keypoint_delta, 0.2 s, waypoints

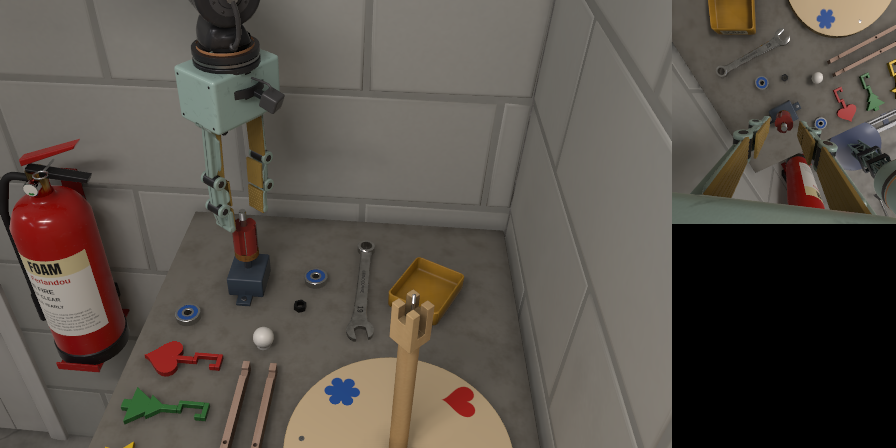R -147 591 795, -1 100 -1, -65 -1 -76, 56. Base. Camera 756, 0 62 78, 100 0 0

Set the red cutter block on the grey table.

R499530499502499502502501502 B500500500
